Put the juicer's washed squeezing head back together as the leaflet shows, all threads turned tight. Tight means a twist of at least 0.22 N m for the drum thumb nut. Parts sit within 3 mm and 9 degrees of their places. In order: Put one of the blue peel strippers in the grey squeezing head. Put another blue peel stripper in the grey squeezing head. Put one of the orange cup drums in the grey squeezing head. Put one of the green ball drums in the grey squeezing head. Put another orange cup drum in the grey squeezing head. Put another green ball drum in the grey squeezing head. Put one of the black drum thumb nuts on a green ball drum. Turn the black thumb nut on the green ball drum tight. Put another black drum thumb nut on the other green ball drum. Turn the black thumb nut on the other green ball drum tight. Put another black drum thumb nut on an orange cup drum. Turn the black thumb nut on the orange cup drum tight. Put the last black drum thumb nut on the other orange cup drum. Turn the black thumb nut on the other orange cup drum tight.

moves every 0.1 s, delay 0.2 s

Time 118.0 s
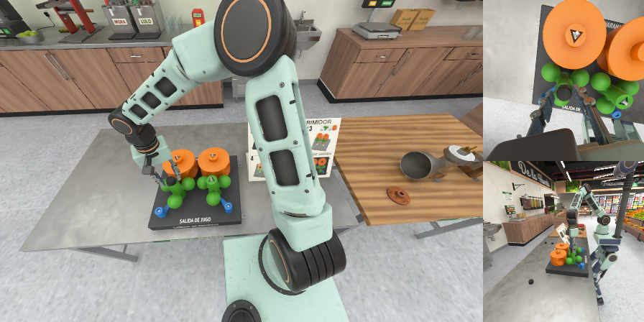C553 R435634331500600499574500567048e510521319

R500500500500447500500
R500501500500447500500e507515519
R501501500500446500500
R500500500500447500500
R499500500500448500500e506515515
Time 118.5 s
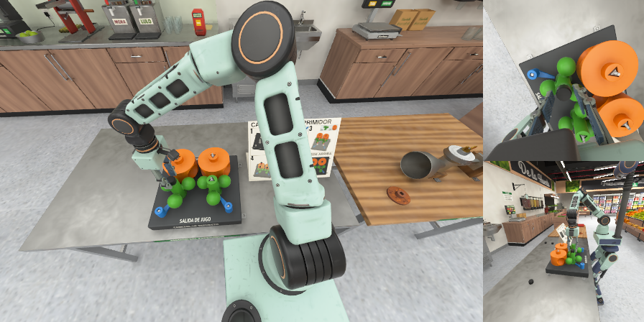C553 R435634331501600499483501598048e515528328

R500500500500455501500
R501500500500466501460
R500500499501481500460
R499501500501493500460
R500500500500499500461
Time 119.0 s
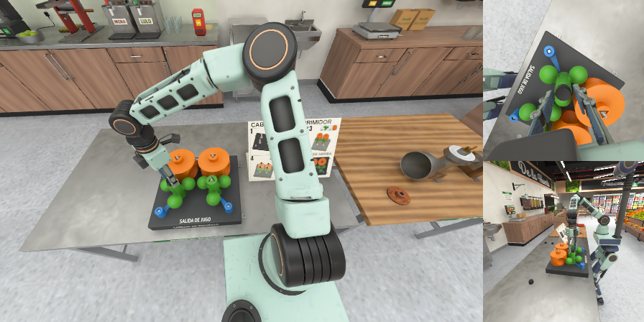C553 R435634331501600500417501556044e517534334

hold
hold
R500500500500504500500
R500500500500520500500e498497497
R500500500500538500500
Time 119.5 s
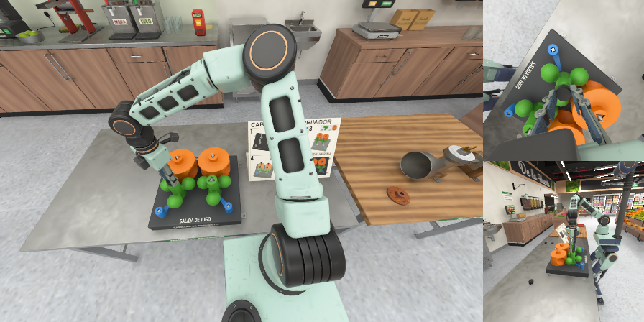C553 R435634331501600500416501554034e517533334

R500500500499550500500
R500500500499556500500
R500500500499557499500e492486484
R500500500499558499500
R500500500499558500500
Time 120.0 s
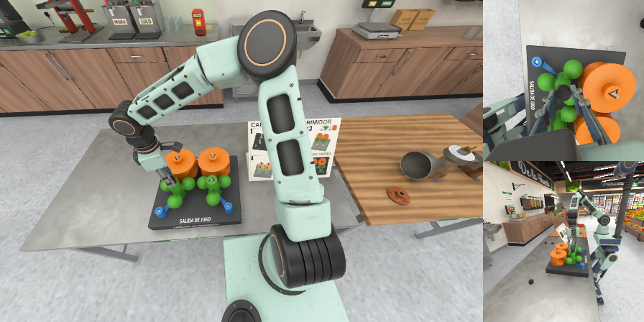C553 R435634331500600500481500598034e514526326

R500500500499559500500e493489485
R500500500499558500500
R499500499499558500500
R499500499499558500500
R499500499499558501500
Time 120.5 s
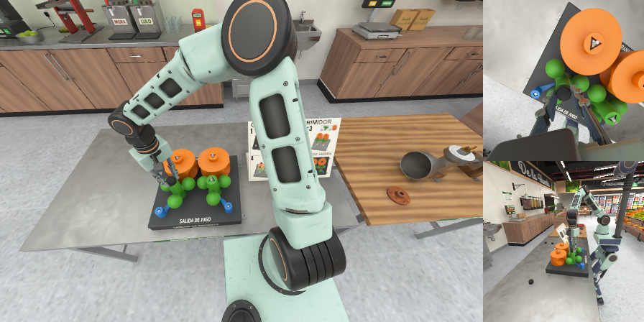C553 R435634331500600500579500562033e509519316

R499500499499557501500e494493486
R499500499499558501500
R499500499499559501500
R499500499500556500500
R499500500500548500500
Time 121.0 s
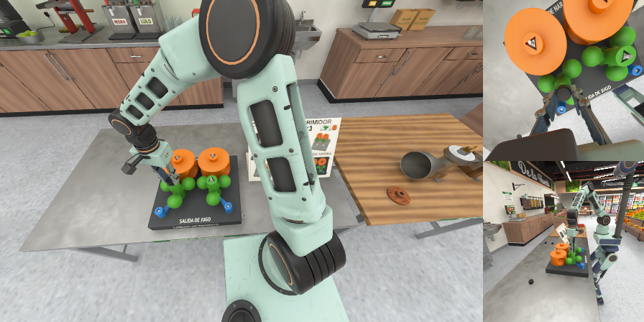C553 R435634331499600500591501459033e504515307

R499500500500538500500
R499500500500522500500
R499500500500510500500
hold
hold
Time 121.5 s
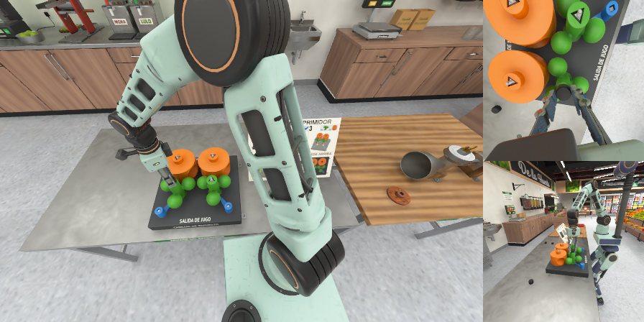C553 R435634331499600500548501412034e502514303

hold
R500500500500503500522
hold
hold
hold
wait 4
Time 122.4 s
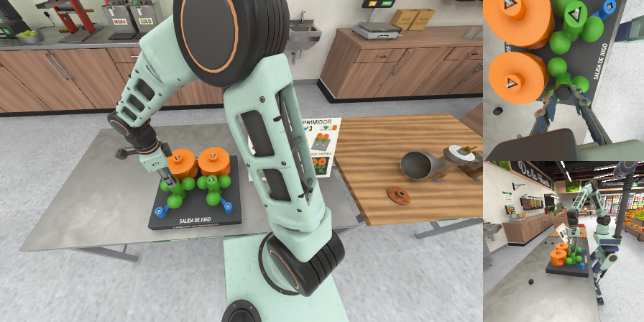C553 R435634331499600500546501411042e502514303

hold
hold
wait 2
R500488501e506497500
R500477503
R503478516500499500500
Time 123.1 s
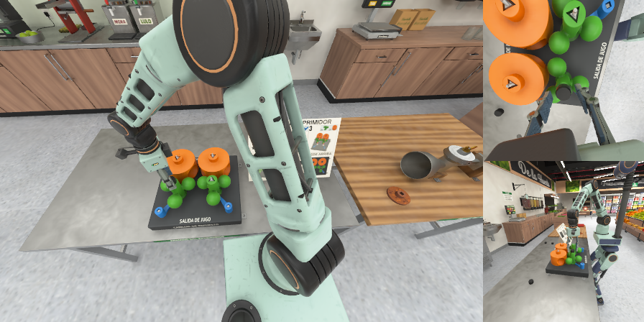C553 R435633331499600500545501411056e503513303

R506486531
R510494545499499500500
R513499552500499500500
R517504552500498500500
R520506551
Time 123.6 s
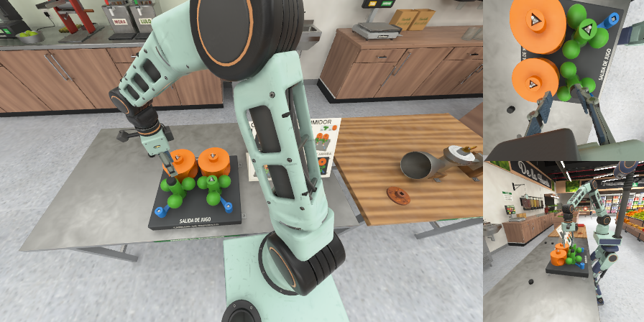C553 R439625346499600500547500411056e506515308

R523508551501498500500
R524509548501498500500e509515524
R528510547501498500500
R530511545500498500500
R532511544501498500500
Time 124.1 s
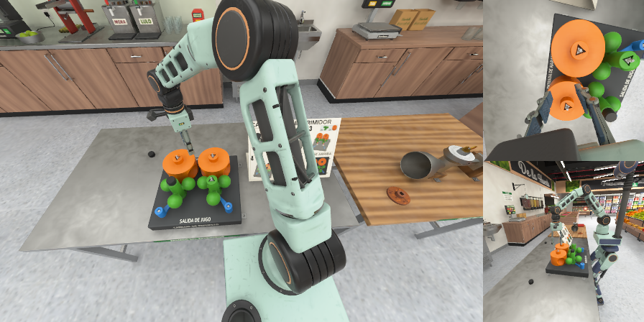C553 R450629374499600500550500413056e510523321

R534512542501498500500
R536513539501498500500
R539514537500498500500
R540514535500498500500
R543514534501498499500e520516517
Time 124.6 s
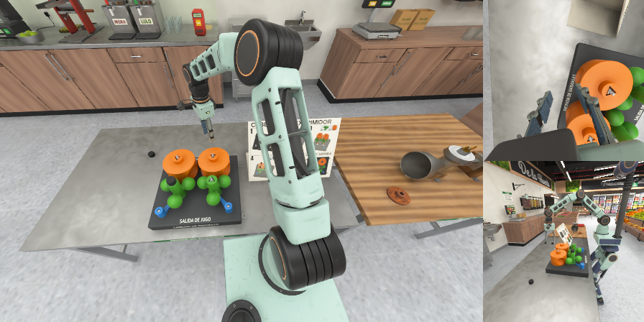C553 R469635396499600500553500415056e517532332

R544514530501498499500
R546515528501498500500
R547515524501498500500
R549515522500498500500
R550515520500498500500
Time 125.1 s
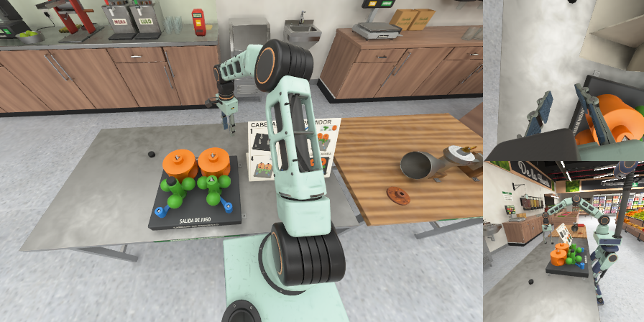C553 R493643413500600500557500418056e528540340

R550517517501498500500
R550517514501498499500
R552516512501498499500e526515507
R552517509
R552518507500499500500
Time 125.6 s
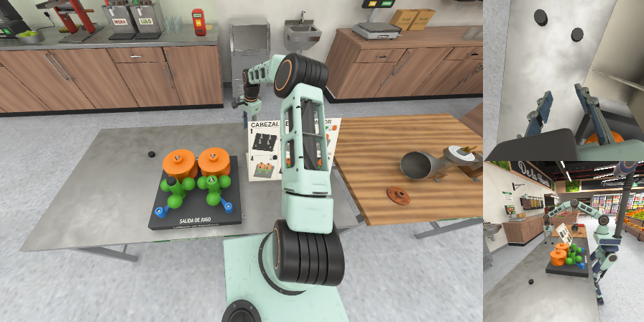C553 R520652422500600500560500420056e540548345

R550519503500498500500
R548520501
R536519499
R522516499
R510509499500499499500
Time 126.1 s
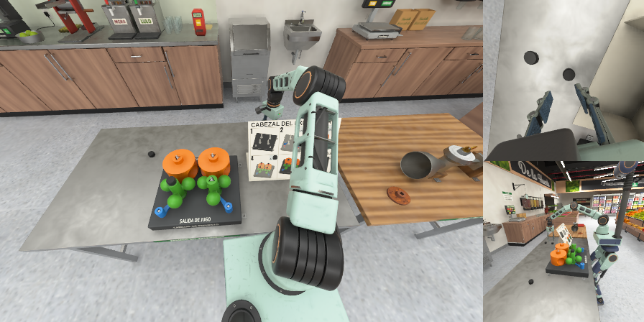C553 R547662425500600499562500421056e553556346

R503503499
hold
hold
hold
R500508500501502500500
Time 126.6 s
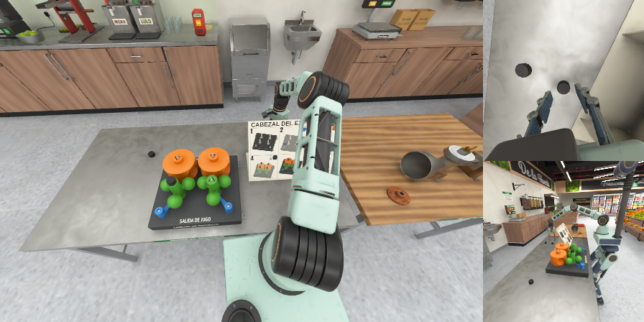C553 R551666424500600499563499422056e554557346

R499517499
R499522499500502500500
R500519500
R500511500
hold
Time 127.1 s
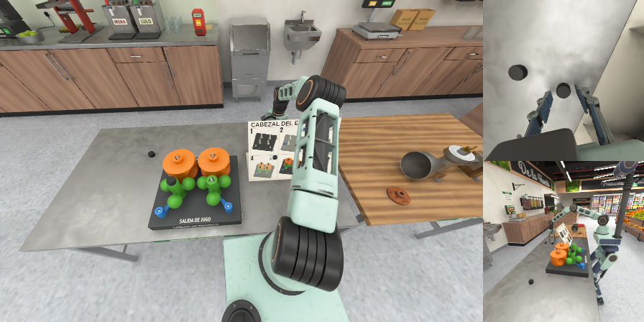C553 R551674424500600500560500420056e554561348

hold
hold
R500500500500500500460
R500500500500500500460
R500500500500500500460
R500500500500500500460
